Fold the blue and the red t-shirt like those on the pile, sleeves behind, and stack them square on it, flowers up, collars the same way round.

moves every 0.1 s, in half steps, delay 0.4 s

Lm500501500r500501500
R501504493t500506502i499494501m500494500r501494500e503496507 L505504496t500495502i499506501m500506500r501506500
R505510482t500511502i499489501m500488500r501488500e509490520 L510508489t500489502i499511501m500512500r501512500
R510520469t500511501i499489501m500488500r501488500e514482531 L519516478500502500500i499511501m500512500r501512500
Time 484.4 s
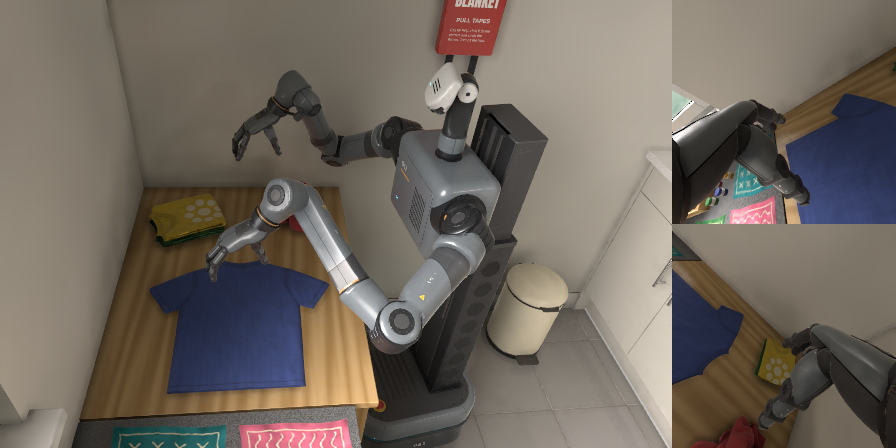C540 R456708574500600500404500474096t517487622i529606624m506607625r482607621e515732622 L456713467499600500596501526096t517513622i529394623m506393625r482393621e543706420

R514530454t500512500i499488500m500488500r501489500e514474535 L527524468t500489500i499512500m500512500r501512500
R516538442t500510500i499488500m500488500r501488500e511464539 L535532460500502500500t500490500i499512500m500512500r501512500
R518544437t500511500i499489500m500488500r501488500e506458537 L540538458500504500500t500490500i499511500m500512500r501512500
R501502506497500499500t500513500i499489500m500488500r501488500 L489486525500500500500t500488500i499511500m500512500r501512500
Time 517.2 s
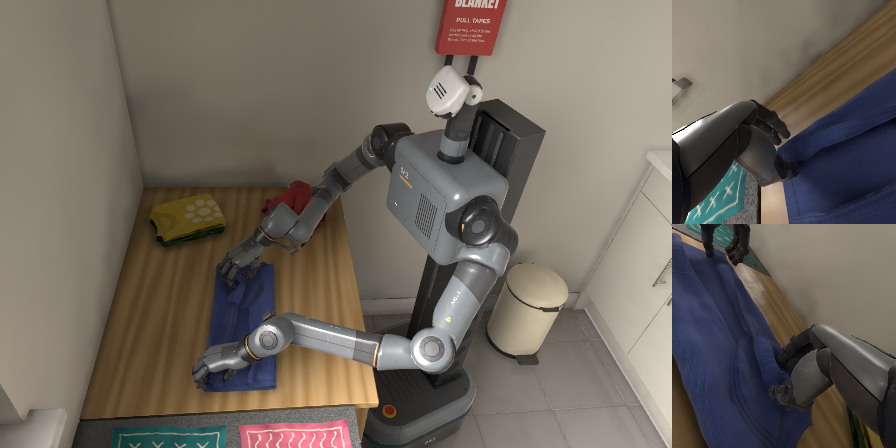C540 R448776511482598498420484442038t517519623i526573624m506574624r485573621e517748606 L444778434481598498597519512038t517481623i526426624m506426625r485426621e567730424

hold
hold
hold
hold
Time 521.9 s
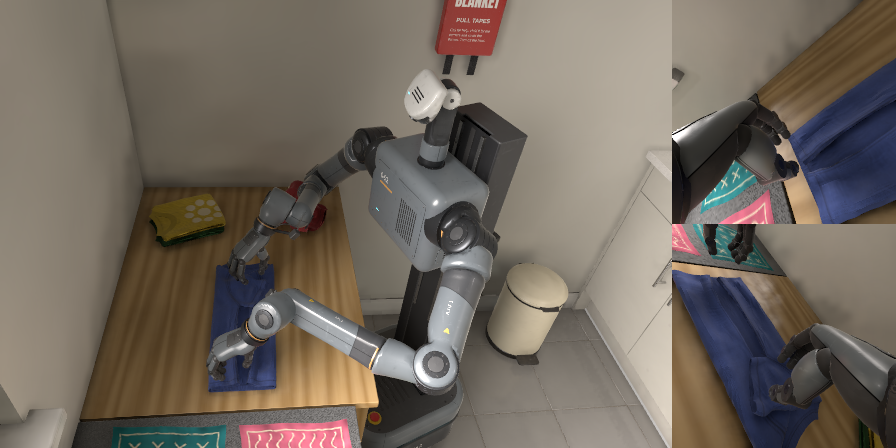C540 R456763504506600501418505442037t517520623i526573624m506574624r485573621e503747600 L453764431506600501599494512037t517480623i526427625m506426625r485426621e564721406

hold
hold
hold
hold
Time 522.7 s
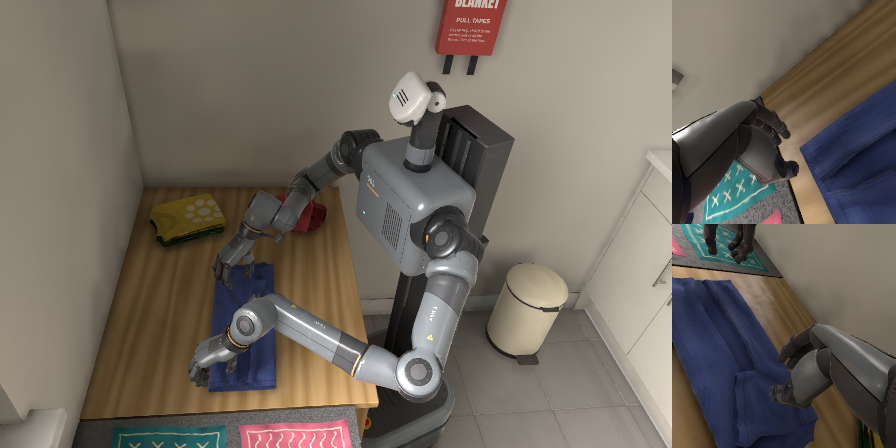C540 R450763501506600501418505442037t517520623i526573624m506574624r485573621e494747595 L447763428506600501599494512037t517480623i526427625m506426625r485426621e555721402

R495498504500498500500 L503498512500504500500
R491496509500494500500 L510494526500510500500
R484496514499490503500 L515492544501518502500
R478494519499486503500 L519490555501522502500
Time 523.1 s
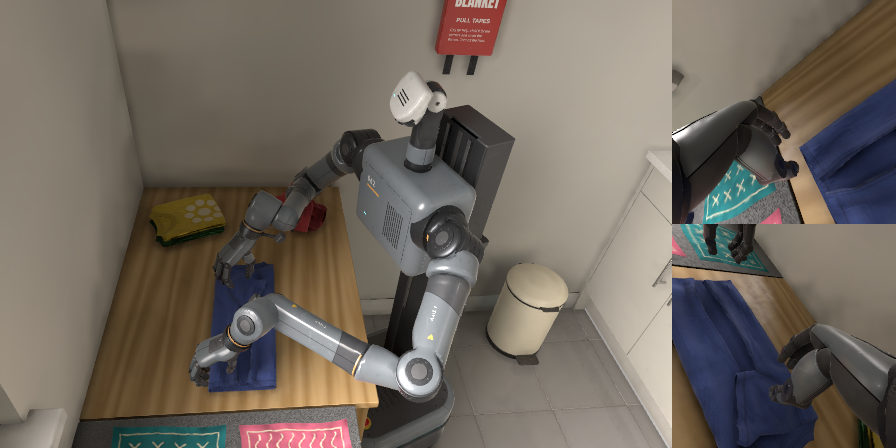C540 R450763501506600501418505442037t517520623i526573624m506574624r485573621e494747595 L447763428506600501599494512037t517480623i526427625m506426625r485426621e555721402

R475494522499482503500 L522490567501526502500
R472494521499482503500 L525490574501530502500
R471494524499480503500 L524490577501532502500
R473496523499480503500 L521490576501532502500
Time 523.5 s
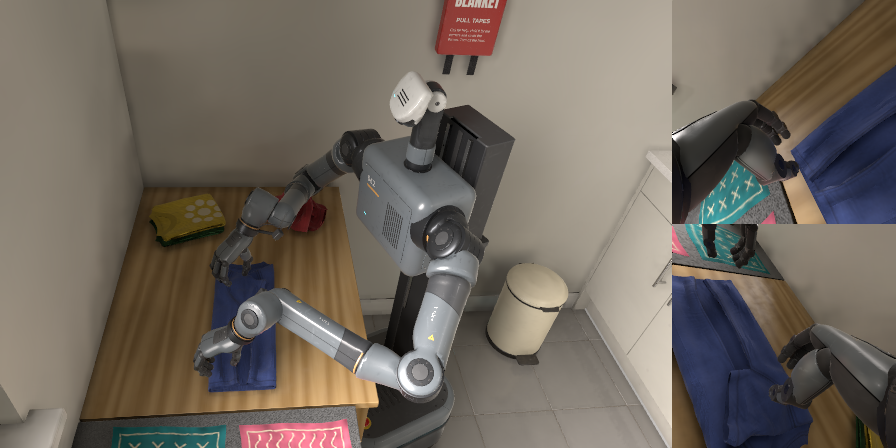C540 R447762503505600501422504438037t517520623i526573624m506574624r485573621e494746597 L449762435505600500600495502037t517480623i526427625m506426625r485426621e556721401

R477498522499482503500 L521492576501532502500
R479498521499482503500 L521494576503532501500
R480496520499480503500 L518494573503532503500
R485496520499480503500 L515496572502532504500
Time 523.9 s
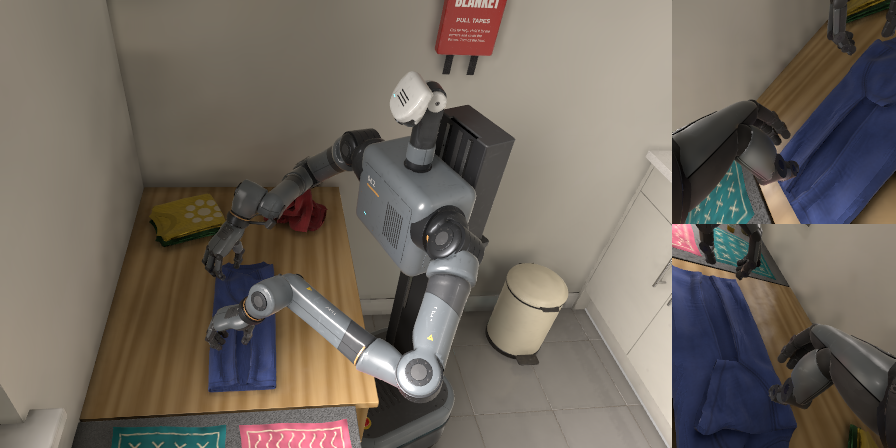C540 R441761508503600501432502427037t517520623i526573624m506574624r485573621e494742602 L454760451503600499598497480037t517480623i526427625m506426625r485426621e556721402

R489498518499480503500 L513498573501532502500
R493500519498480501500 L512498569501532502500
R495500518500480500500 L512500569501532502500
R497500517500480500500 L511502568502532499500
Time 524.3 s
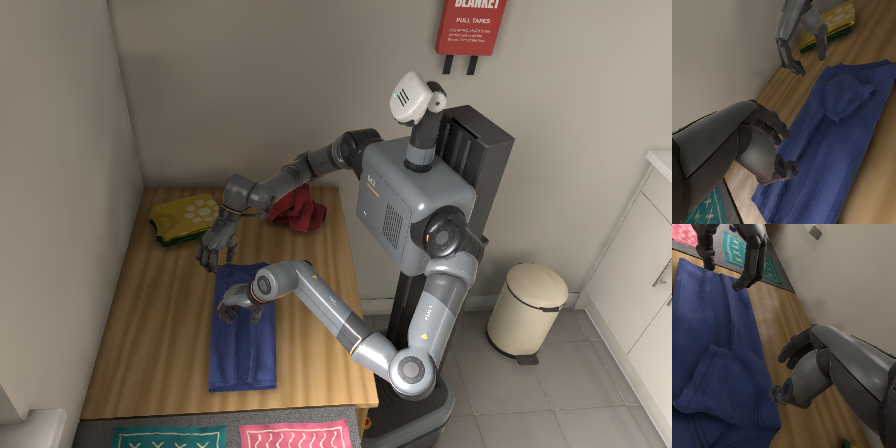C540 R437761512501600500443501418037t517520623i526573624m506574624r485573621e494738606 L458758467501600500590499457037t517480623i526427625m506426625r485426621e553722403

R496502515500480500500 L509504568502532499500
R498502514500480500500 L507506569500532500500
R498504514500480500500 L507506569500532500500e459494525
R498504514500480500500 L508506567502532499500
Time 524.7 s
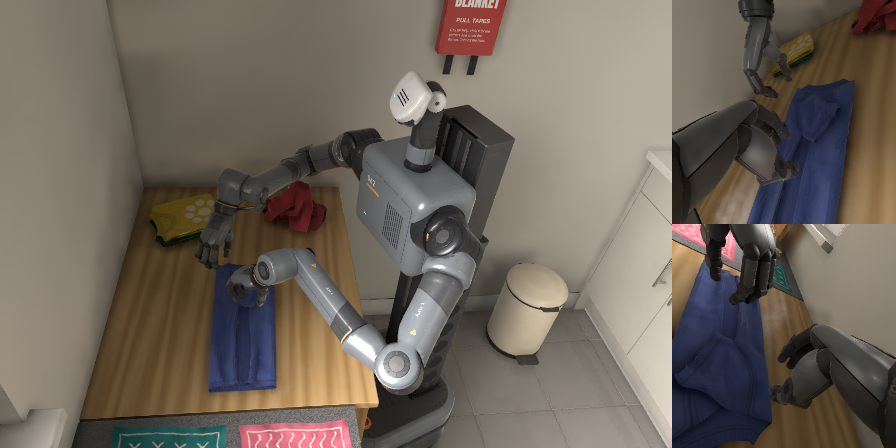C540 R435761516500600500456500410037t517520623i526573624m506574624r485573621e494735609 L461758483500600500577500436037t517480623i526427625m506426625r485426621e546723407

R499506512500480500500 L507510563502532499500
R499506512500480500500 L505512564500532500500
R499508512500480500500 L502512563500530500500
R499508512500480500500 L501512561503530501500
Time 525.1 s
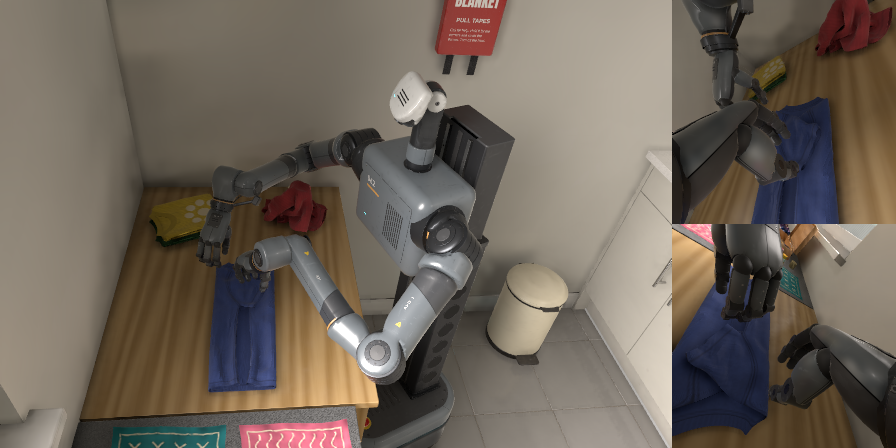C540 R434761519500600500471500404037t517520623i526573624m506574624r485573621e493733612 L462760498500600500559500419037t517480623i526427625m506426625r485426621e537723412

R499510512500480500500 L500514559503532501500
R500510509500478500500 L497516556500530500500
R499518507500476500500 L496520550500526500500
R499524507500478500500 L497524541500520500500
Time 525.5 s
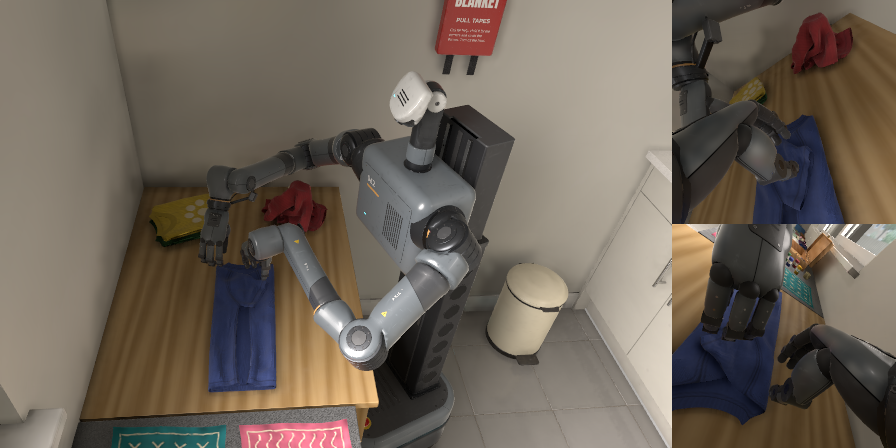C540 R434763522500600500486500401037t517520623i526573624m506574624r485573621e493731612 L463762512500600500538499407037t517480623i526427625m506426625r485426621e529722420

R500522504500482500500 L496522530501514502500
R501516502500486500500 L498514519501508502500
L500508509500504500500
hold
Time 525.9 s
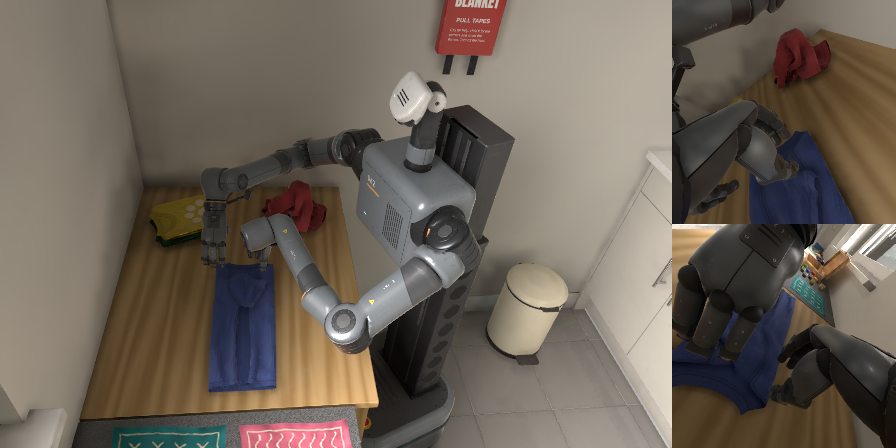C540 R434767524500600500503500400037t517520623i526573624m506574624r485573621e491730612 L462767524501600500517500401037t517480623i526427625m506426625r485426621e521722430

hold
hold
hold
hold
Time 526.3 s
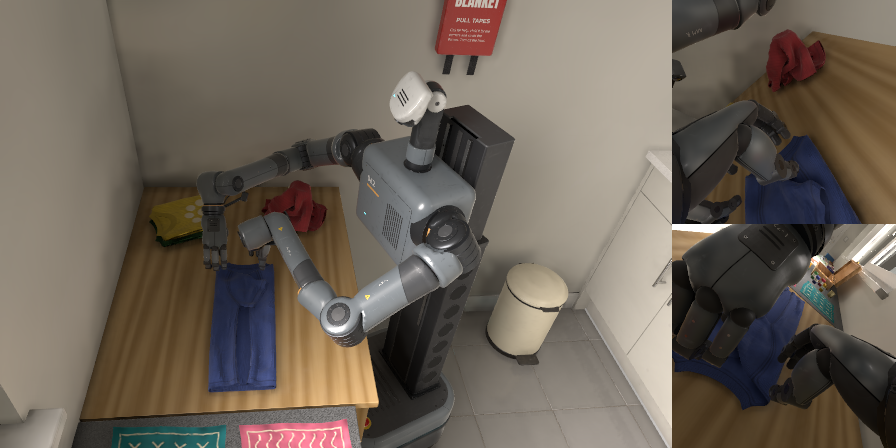C540 R434769524500600500512500401037t517520623i526573624m506574624r485573621e490731611 L462769528500600500511500401037t517480623i526427625m506426625r485426621e519723435

L501500497
hold
R502500499
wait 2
R501504502499500498500 L501502502
R502506504497500499500 L502506504
R502510504 L502512505
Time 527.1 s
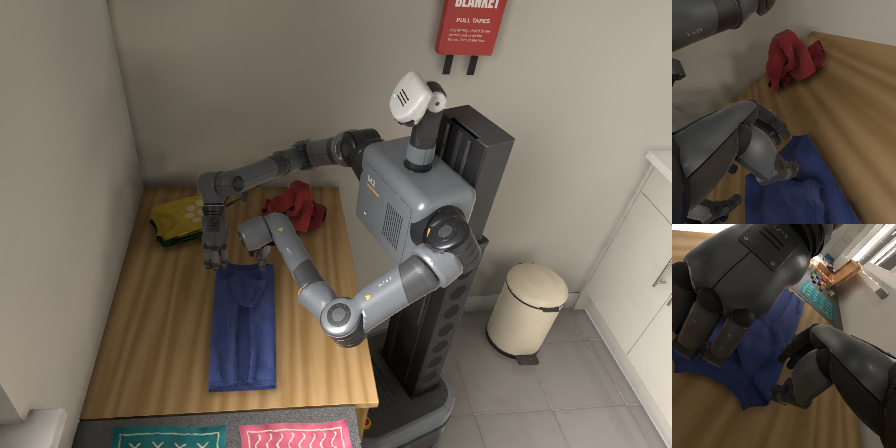C540 R434769524500600500511500401037t517520623i526573624m506574624r485573621e490731611 L462770528500600500511500401037t517480623i526427625m506426625r485426621e519723434

R504514505496500500500 L503514507497500499500
R505518506496500500500 L504518509
R503520507494500501500 L503520507497500499500
R502522504494500501500 L502522505
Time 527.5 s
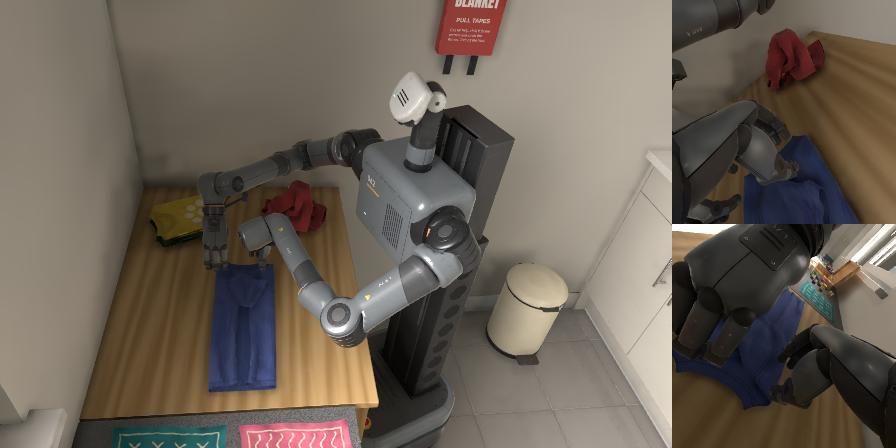C540 R434770525500600499511499401037t517520623i526573624m506574624r485573621e491731611 L462770528500600500511500401037t517480623i526427625m506426625r485426621e519723435

R502522504495500498500 L502520504496500502500
R501522502 L501520502
R500522500 L500522500
R500520500 L500520500
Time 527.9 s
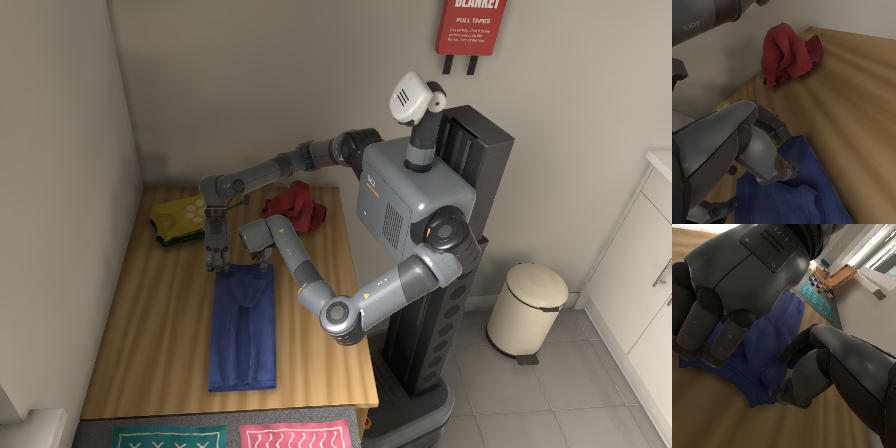C540 R435774526500600495511495401037t517520623i526573624m506574624r485573621e494732612 L463775530501600498511498401037t517480623i526427625m506426625r485426621e519724437

R500518500 L500518500
R500514500 L500512500
R500508500 L502508499
L502506499
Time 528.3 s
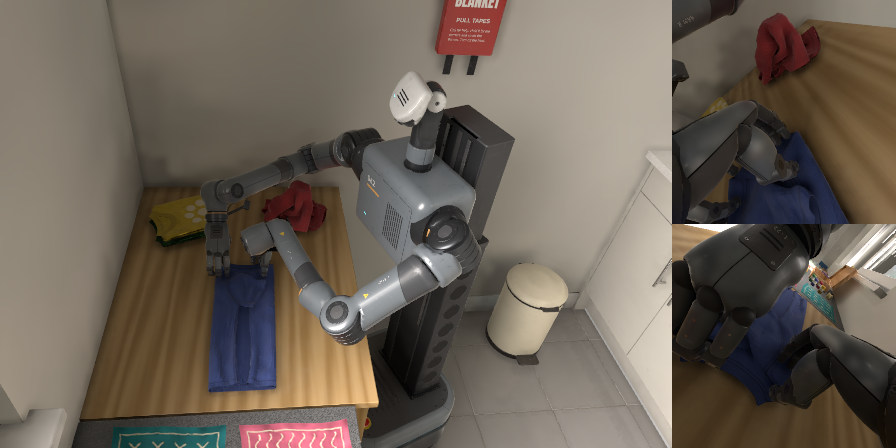C540 R435779526501600493511493401037t517520623i526573624m506574624r485573621e495734611 L463779530500600496511496401037t517480623i526427625m506426625r485426621e519725438

hold
hold
R500506500 L500508500
hold
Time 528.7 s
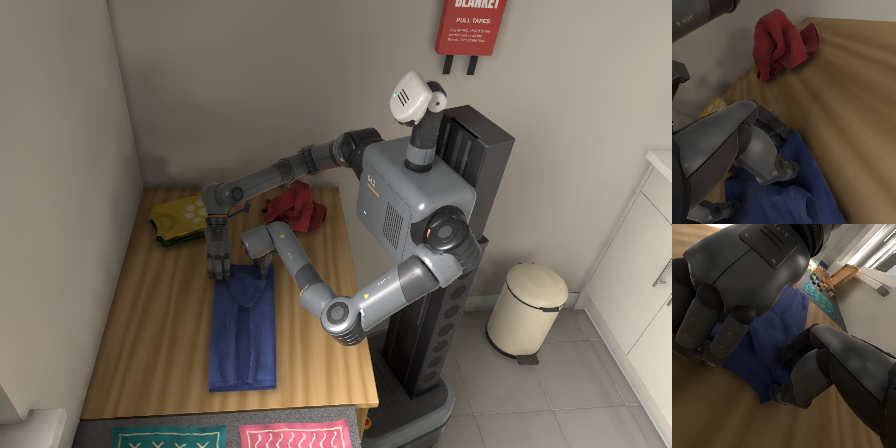C540 R435782526501600493511493401037t517520623i526573624m506574624r485573621e496735611 L463781530500600497511497401036t517480623i526427625m506427624r485426621e519726439

R500508500m500499501 L501508497
hold
Li500499500
Lm500499501
Rt500502500i500498500m500496500r500498500 Lt500497500i500502500m500502500r500503500
R501506497t500504500i500496500m500494499r500496500 L500508496t500495500i500504500m500504500r500505500
R502506495 L501508493
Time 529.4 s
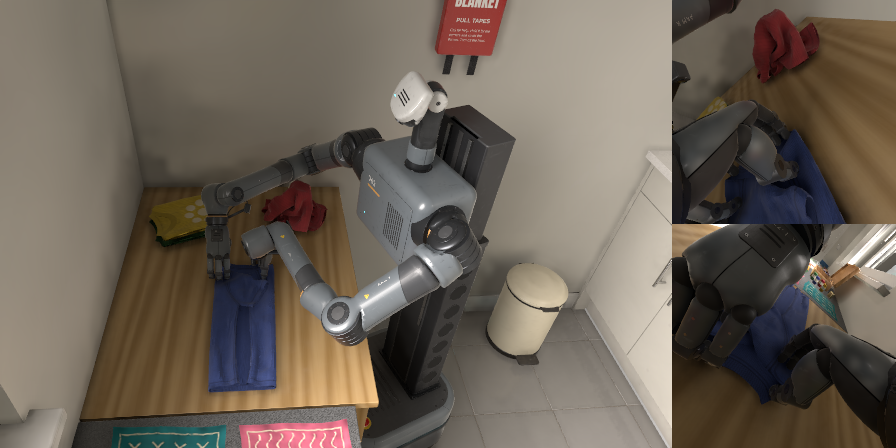C540 R435782526501600494511494401036t517520623i526573624m506573625r485573621e496735611 L463781530500600497511497401036t517480623i526427624m506427624r485426621e520726439

R500508491t500504500i500496500m500494500r500496500 L500508491t500495500i500504500m500504500r500505500
R500506491t500504500i500496500r500496500 L500508491t500496500i500504500m500504500r500505500
R500506491t500504500i500496500m500496500r500496500 L500508491t500496500i500504500r500505500
R500508491t500504500i500496500m500495500r500496500 L500508491t501496500i500504500m500504501r500505500
R500506491t500505500i500496500m500495500r500496500 L500508491t501496500i500504500m500504501r500505500
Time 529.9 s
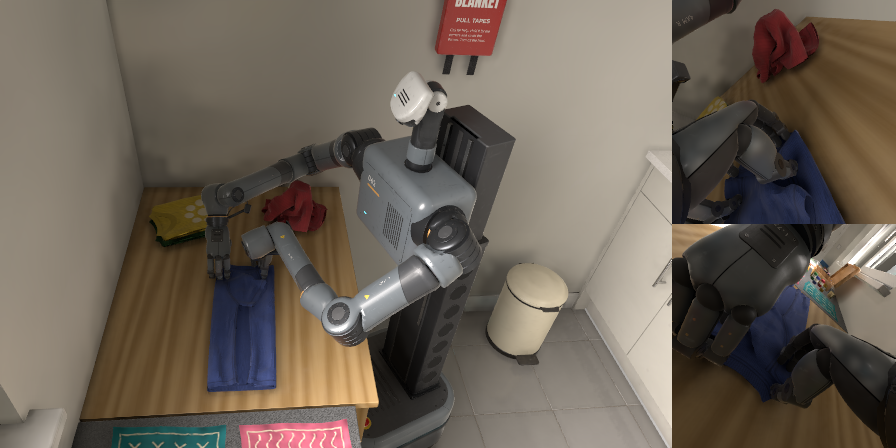C540 R435782525501600494511494401030t517522623i526570624m506568624r485570621e496735611 L463781530500600497511497401030t516477623i526430624m506431624r485431621e520727438

R501506493i500496500m500495500r500496500 L500508491t501496500i500504500m500504500r500505500
R500508491t501505500i500496500m500495500r500496500 L500508489t500496500i500504500m500505500r500505500
R500508491t501506500i500496500m500495500r500496500 L500508489t500496500i500505500m500505500r500505500
R501508493i500496500m500495500r500496500 L500508491t500496500i500505500r500505500
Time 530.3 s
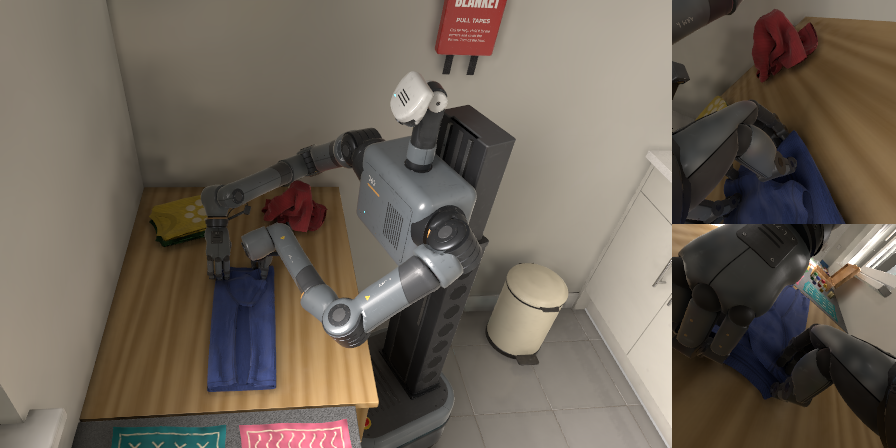C540 R435782524501600494511494401022t516525624i525565624m506562624r486565621e495736610 L463781528500600497511497401022t516473623i525434624m506435624r486437621e520726437

R501508493t500507500i500496500m500495500r500496500 L500508491t500496500i500505500m500505500r500505500
Rt500503499i500496500m500495500r500496500 Li499506500m500505500r500505500
Ri500495500m500495500r500496500 Lt501496500i499506500m500505500r500505500
R499508498i500495500m500494500r500496500 Lt501496500i499507499m500505500r500505500
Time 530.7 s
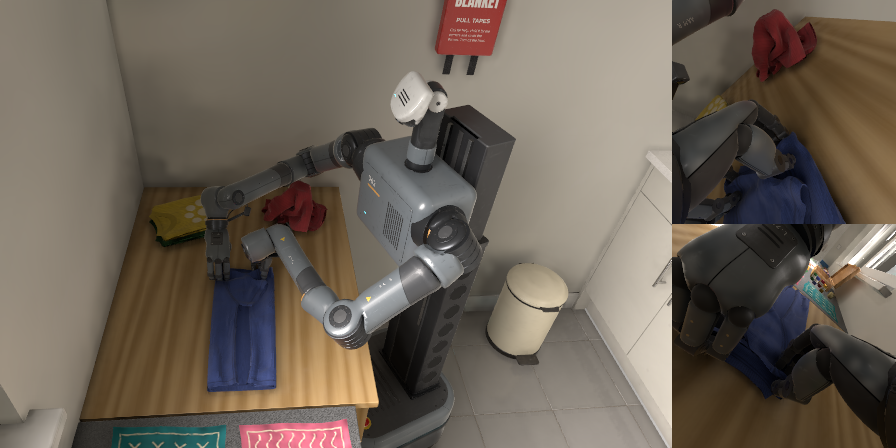C540 R435782522500600494511494401014t516528624i525561624m506556624r486560621e494736609 L463781527500600497511497401012t516468623i525439625m506440624r487443621e521726436

Ri499494500m500499500r500496500 L500510496499500498500t501495500i499508499m500506500r500505500
Ri499494500r500496500 Lt500499500i499508499m500506500
Ri499493499m500501499r500496500 Li499508498m500502499
Rt501508499i500495498m500497499r500495500 Lt502483495i499511496m500506497
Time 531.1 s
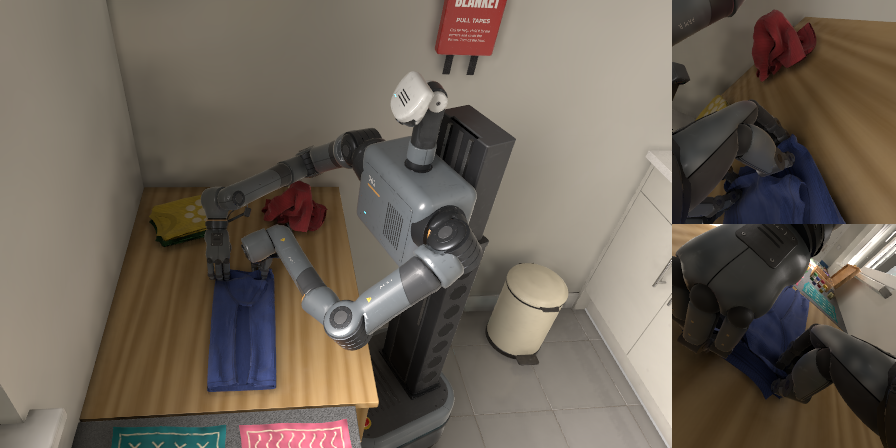C540 R436782521500600493511493401009t516528624i524557625m506552625r487555621e494736609 L463781527500600497511497401005t516466624i524443626m506445625r487448621e521726436

Rt502520494i499489495m500493497 Lt504470488i499516493m500509495
Rt504532488i499484492m500489495 Lt506461482i498520490m500511494
Rt504535485i499483491m500488495 L498510496m500511494
Ri499482491
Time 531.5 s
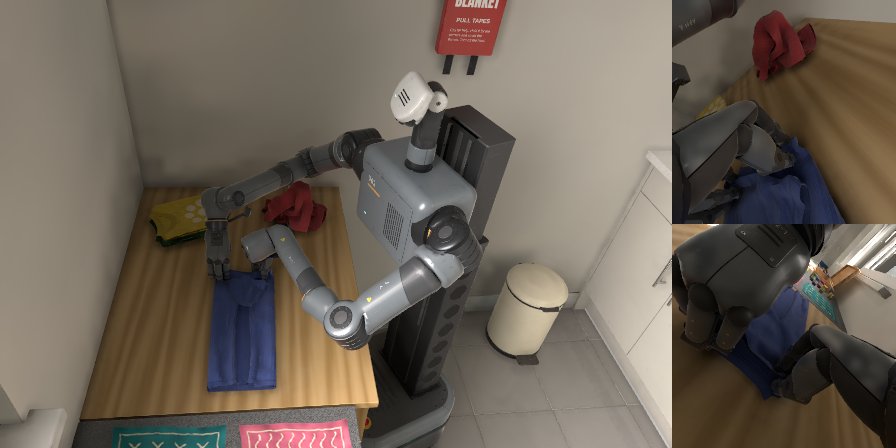C540 R436782521500600493511493401007t516529624i524552625m506552625r487551621e494736609 L464781527500600497511497401003t516467624i524449625m506448625r487452621e521726436

Rm500489495
Rt505533485
R500506500t505534485i498480490m500489494 L498508496
R500500500 L498502496502500499500
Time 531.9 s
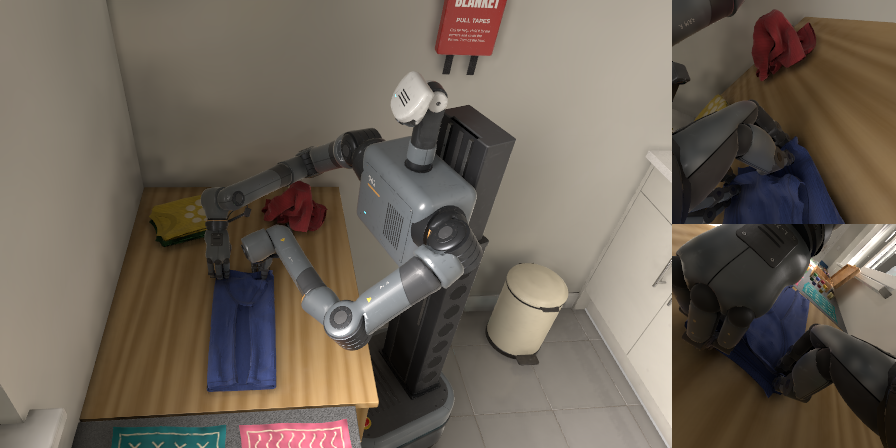C540 R436782521500600493511493401000t516533623i524550625m506549624r487548621e494736609 L464781526500600496511496401000t515465624i524448625m506448625r487453621e521726436

R499490498502500499500i498479490 L498492496t506464483
R498478496504500500500 L500480496504500498500
R499466494504500500500t505534485 L501468493504500500500
R501460488507500501500 L501462488505500502500
R502456486507500501500t505535484 L502456486507500501500
R502456481507500501500 L502458479506500499500
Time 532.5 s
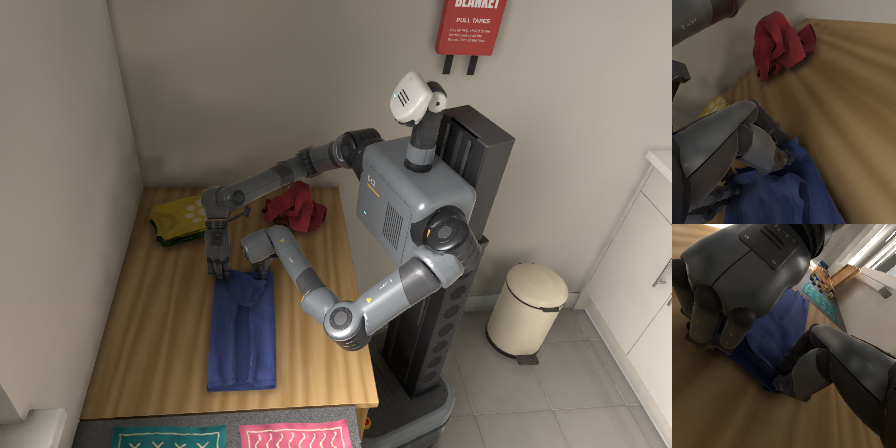C540 R436781521501600494511494401000t517533623i524550625m506549625r487548621e494736609 L463780526500600497511497401000t515464624i524448625m506448625r487453621e521726435

R503460477507500501500 L503460477506500499500e507484473
R503462472506500499500 L503460472507500501500
R503462468506500499500 L505464467507500501500
R504466465507500501500 L506468464506500499500
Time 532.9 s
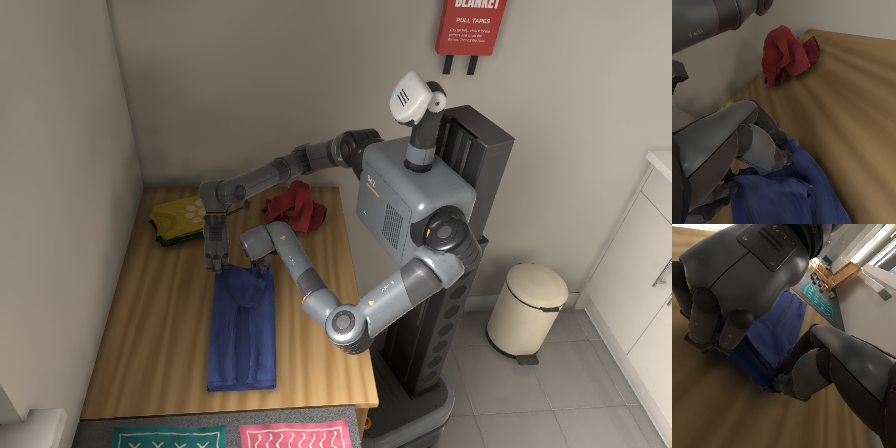C540 R436772519500600498511498401000t516533624i524549625m506549625r487548621e490733609 L464772524500600502512502401000t515464624i524448625m506448625r487453621e522725431

R505468463507500501500 L504468465506500499500
R504470461506500499500 L503470463506500499500
R504472461504500500500 L506474460504500500500
R503476459505500502500 L507476457504500500500
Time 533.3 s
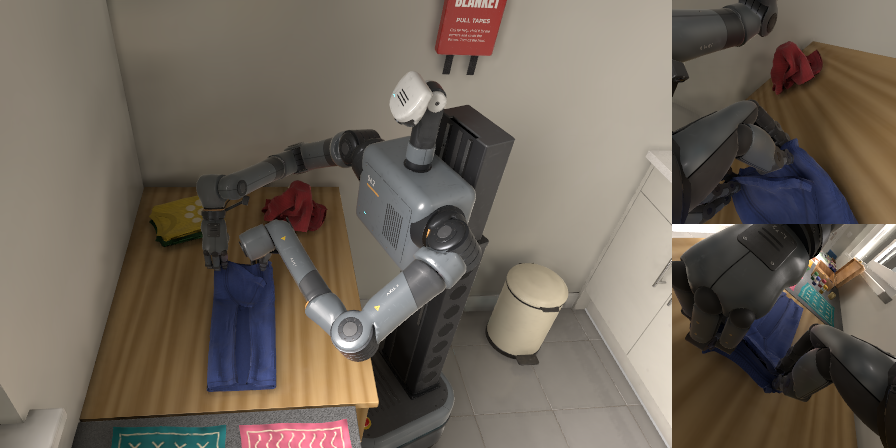C540 R436764514500600504511504401000t516533624i524549625m506549625r487548621e484731605 L464764518499600507512507401000t515464624i524448625m506448625r487453621e525722425

R505480458507500501500 L505478458504500500500
R505480458506500499500 L504480456506500499500
R504482456504500500500 L504484456506502499500
R504484456505500502500 L506486455504502500500
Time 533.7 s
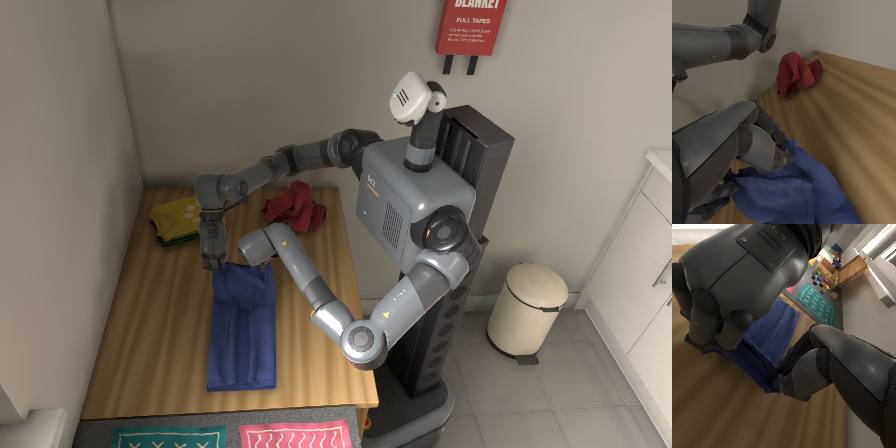C540 R437757505499600508511509401000t516533624i524549625m506549625r487548621e477729598 L465757510499599511512511401000t515464624i524448625m506448625r487453621e530721418

R506488455505498502500 L505486454504500500500
R505488454504498500500 L504490452504500500500
R504490452504500500500 L505492454504500500500
R504492452504500500500 L505492454506500499500
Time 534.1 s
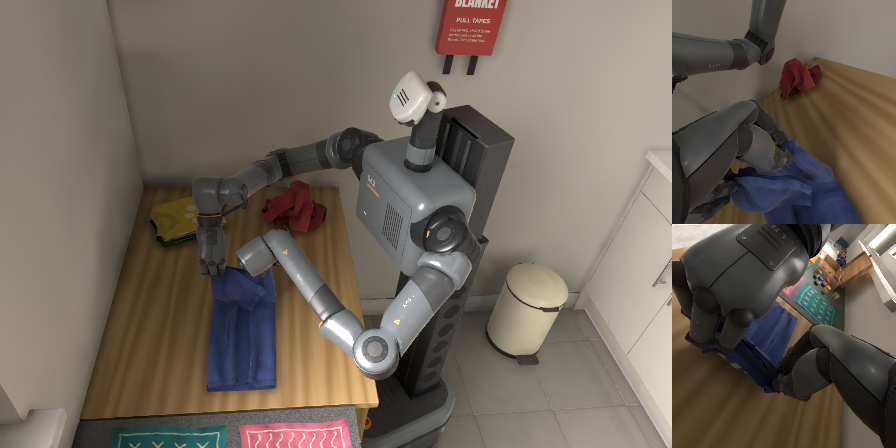C540 R438753496499599513511513401000t516533624i524549625m506549625r487548621e471728590 L466753500498599516511516402000t514464624i524448625m506448625r487453621e535720413

R505494454505500502500 L506494451506500499500
R507496453505500502500 L506496451504500500500
R507500453504500500500 L507500453504500500500
R505502454504500500500 L505502454504500500500
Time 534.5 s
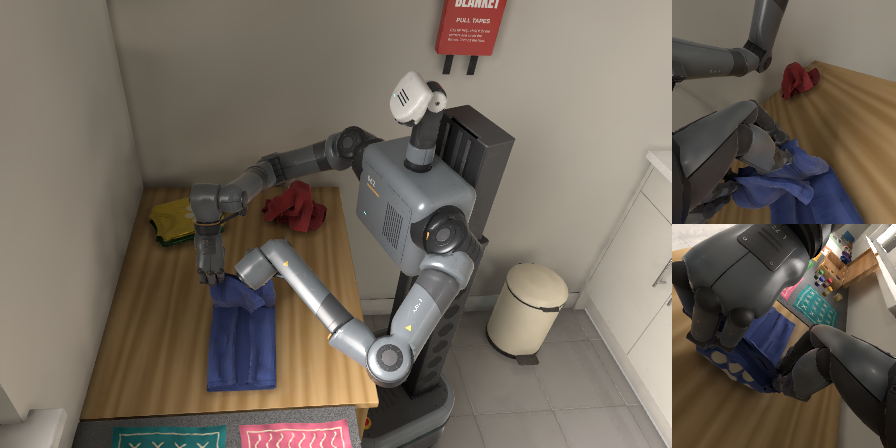C540 R439750486498598518511518402000t517533624i524549625m506549625r487548621e466727580 L467750490498598519511519402000t514463624i524448625m506448625r487453621e541720408

R505502454505500502500 L504504452504500500500
R505504454505500502500 L504504452504500500500e525494487
R505506454504500500500 L505504454504500500500
R505506454504500500500 L506506455504500500500
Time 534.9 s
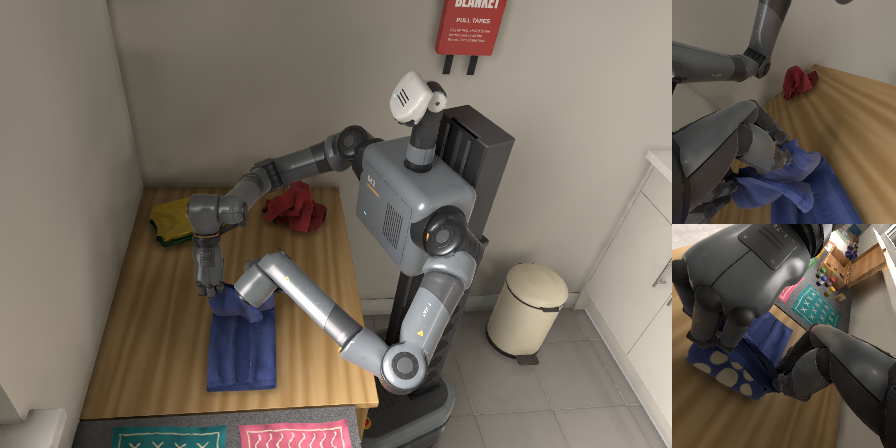C540 R441749476498598522511522403000t517533624i524549625m506549625r487548621e463725569 L469749480497597523511524403000t514463624i524448625m506448625r487453621e548720404

R505508454505500502500 L505510454506500499500
R505512454505500502500 L505514454506500499500
R506516455505500502500 L505516454504500500500
R505518458506500499500 L506518455504500500500
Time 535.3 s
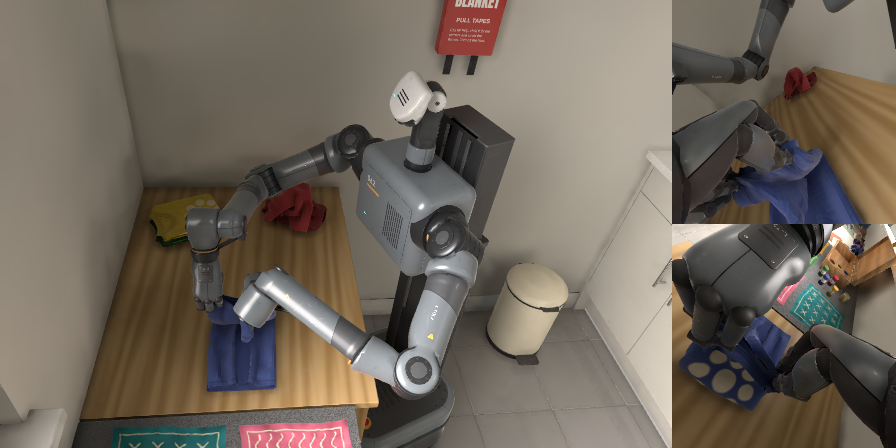C540 R442750466497597526511526404000t517533624i524549625m506549625r487548621e462723559 L470750469497596527511527404000t514463624i524448625m506448625r487453621e553719402

R505520458506500499500 L504518456505500502500
R505522458505500502500 L505522458507500501500
R503526459505500502500 L505526458506500499500
R504528461507500501500 L506528460506500499500
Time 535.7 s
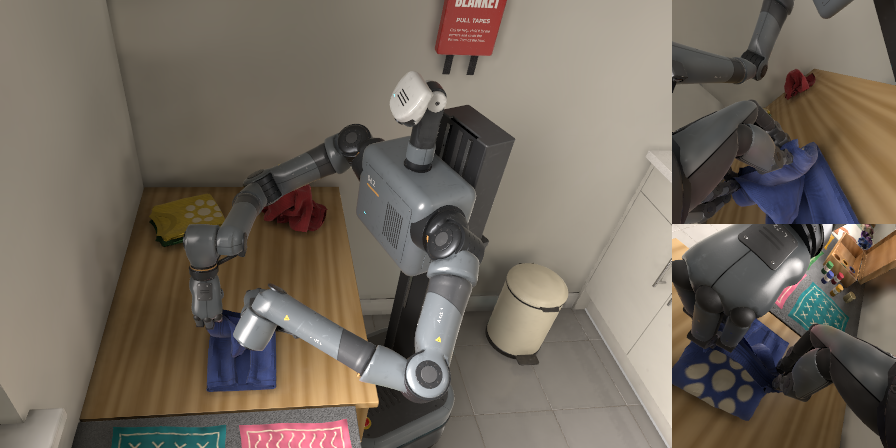C540 R443753456496595530511531405000t517533624i524549624m506549625r487548621e462721548 L471753459497595531511531406000t514463624i524448625m506448625r487453621e558720401

R506530464507500501500 L503530463505500502500
R505534467505500502500 L505534467507500501500
R504536470505500502500 L504536470506500499500
R504540474507500501500 L504540474506500499500e498508505
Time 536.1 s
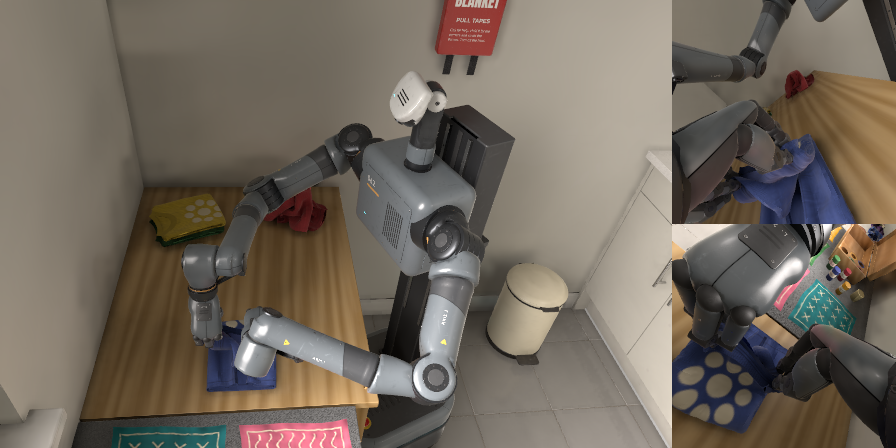C540 R444758447496594535510535407000t517533624i524549624m506549625r487548621e464719537 L472758450496593536511536407000t514463624i524448625m506448625r487453621e561722401

R502542481507500501500 L502540479507500501500e496510506
R500540487507500501500 L502538486507500501500e495514509
R502534490507500501500 L502536490504500500500
R502526495 L500526496503500501500
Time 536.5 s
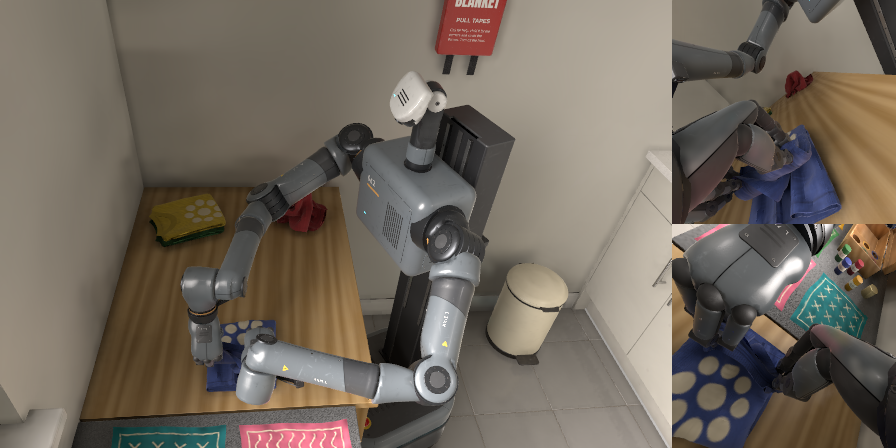C540 R445765440495592540510540409000t517533624i524549624m506549625r487548621e468717528 L473765443495591541510541409000t514463624i524448625m506448625r487453621e562725402

R501520497503498501500 L501518497503500501500
L500510500
hold
hold
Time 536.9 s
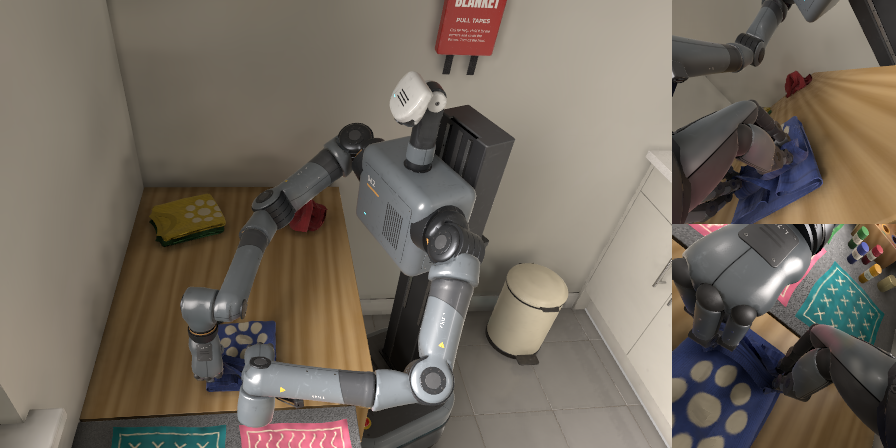C540 R445773436495589546510546412000t517533624i524549624m506549625r487548621e472716520 L474773439495589545510546412000t514463624i524448625m506448625r487453621e561728404

hold
hold
hold
hold
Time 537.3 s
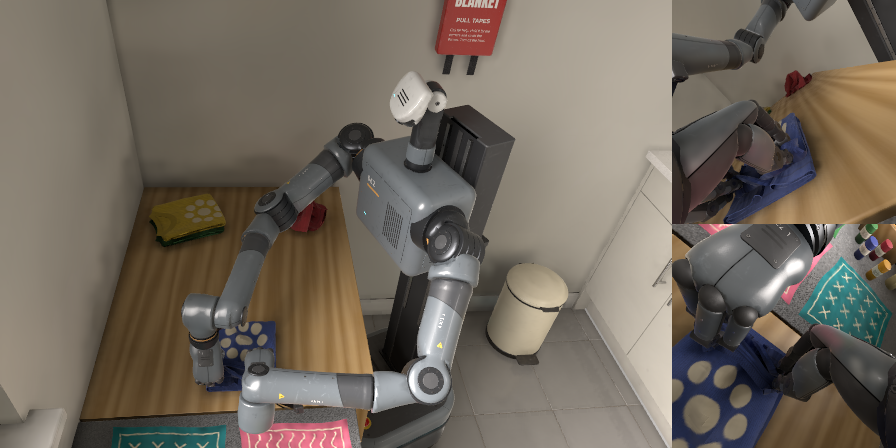C540 R446776436494588547510547412000t517533624i524549624m506549625r487548621e474716518 L473776439495588547510547412000t514463624i524448625m506448625r487453621e561729404

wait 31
R499494503 L501494502
R498488505 L500488504
R498482510 L500480509
R497474512 L500474513
R495470518 L498470519
R497470521 L497470521
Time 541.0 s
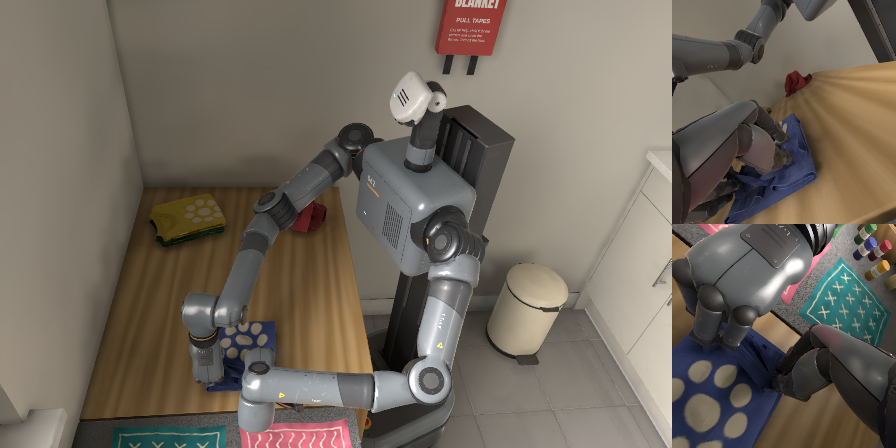C540 R445775436494588547510547412000t517533624i524549624m506549625r487548621e473716518 L474775439495588546510547412000t514463624i524448625m506448625r487452621e561729404

R495470527 L498470525
R495472528 L498472529
R496474535 L496474535
R495476537 L497476537e497494497
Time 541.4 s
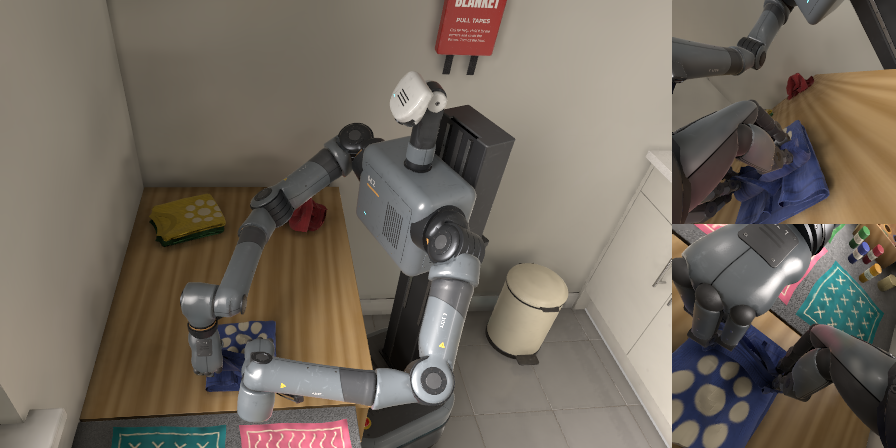C540 R445769439494588546510547412000t517533624i524549624m506549625r487548621e471716522 L473769442495588546510547412000t514463624i524448625m506448625r487452621e562728403

R495486528 L497486528e497494497
R500498513 L499498512
R502518495 L503518497
R501532484 L504534485
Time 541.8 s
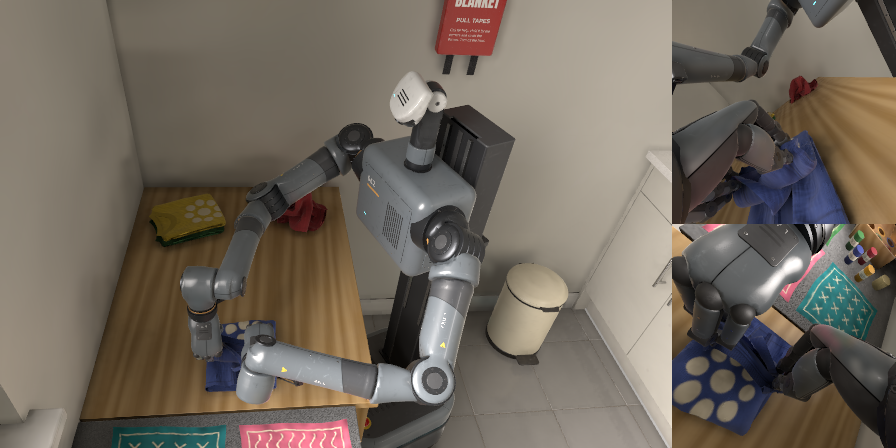C540 R444764446494588546510547412000t517533624i524549624m506549625r487548621e467717529 L472764449495588546510547412000t514463624i524448625m506448625r487452621e562727403

R502540481 L502540481
R501540484 L501538484
R501534488 L501534488
R503528492 L500528491
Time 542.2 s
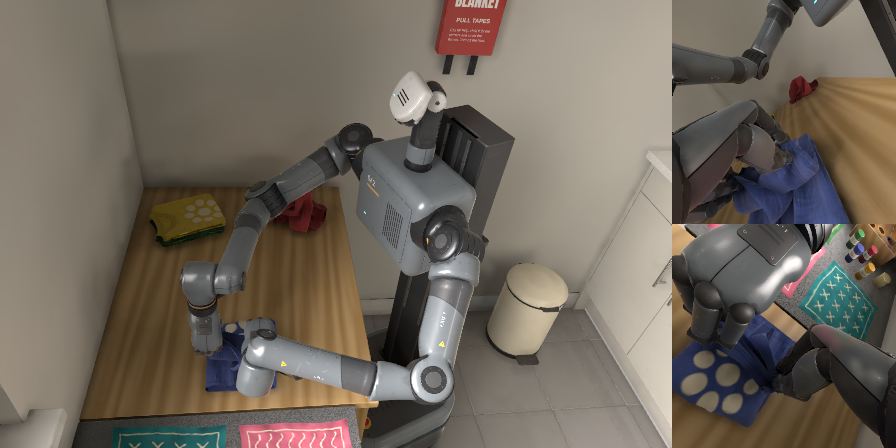C540 R444765448495588546510547412000t517533624i524549624m506549625r487548621e466718532 L472765451495588546510547412000t514463624i524448625m506448625r487452621e561727403

R502522495 L501520493
R500516496 L502516495
hold
hold
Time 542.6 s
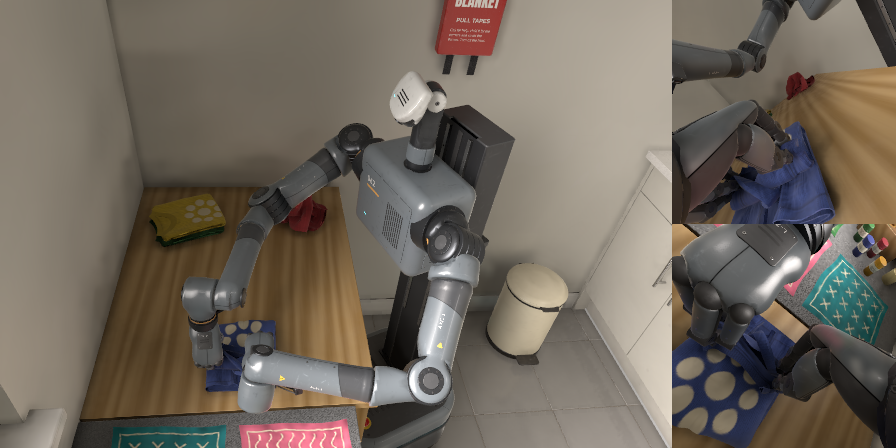C540 R444773445495588547510547412000t517533624i524549624m506549625r487548621e469720528 L472773448495588547510547412000t514463624i524448625m506448625r487452621e561729405

hold
hold
hold
hold
